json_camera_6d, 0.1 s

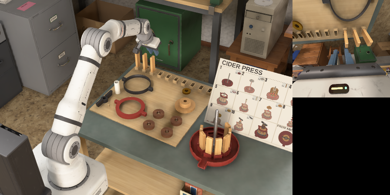R 38 -227 2011, 28 42 86, -85 -31 43, 23. Base. Camera 1303, -5 -76 -65
{"arm": {"position": [0.038, -0.227, 2.011], "rotation": [-0.443, 0.855, -0.271, -0.851, -0.306, 0.427], "gripper": 0.023}, "base": [0.000, 0.000, 0.000]}

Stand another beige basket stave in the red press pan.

{"arm": {"position": [0.030, -0.233, 2.040], "rotation": [-0.457, 0.851, -0.258, -0.842, -0.321, 0.433], "gripper": 0.023}, "base": [0.000, 0.000, 0.000]}
